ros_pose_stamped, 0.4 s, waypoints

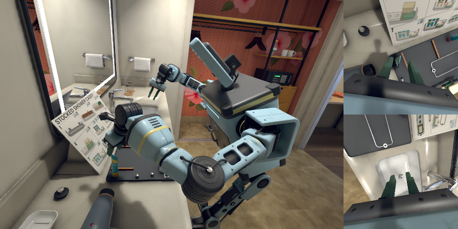R 460 -361 209, 41 0 -91, 91 -5 41, 28. L 628 146 148, 32 -26 -91, -61 -79 1, 41. Base. Camera 509 704 567, -17 -90 -41, -99 15 8
right_pose: {position: {x: 0.4595, y: -0.3611, z: 0.2094}, orientation: {x: 0.708, y: 0.675, z: 0.150, w: 0.145}}
right_gripper: {position: 0.0278}
left_pose: {position: {x: 0.6280, y: 0.1459, z: 0.1484}, orientation: {x: 0.926, y: -0.312, z: 0.200, w: 0.074}}
left_gripper: {position: 0.0406}
base: {forward: 0.0000, left: 0.0000, turn_left: 0.000}

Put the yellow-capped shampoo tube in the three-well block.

right_pose: {position: {x: 0.4594, y: -0.3610, z: 0.2095}, orientation: {x: 0.708, y: 0.675, z: 0.150, w: 0.144}}
left_pose: {position: {x: 0.6302, y: 0.1468, z: 0.1071}, orientation: {x: 0.923, y: -0.319, z: 0.204, w: 0.072}}
base: {forward: 0.0000, left: 0.0001, turn_left: 0.000}
